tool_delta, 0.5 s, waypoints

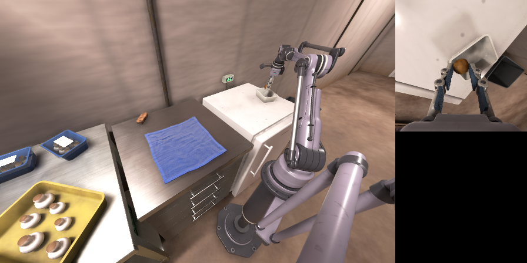R 505 408 908, 6 98 21, 40 -21 89, 35. Camera 521, 0 69 73, 100 0 0

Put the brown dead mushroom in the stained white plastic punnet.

R496519505497500500496
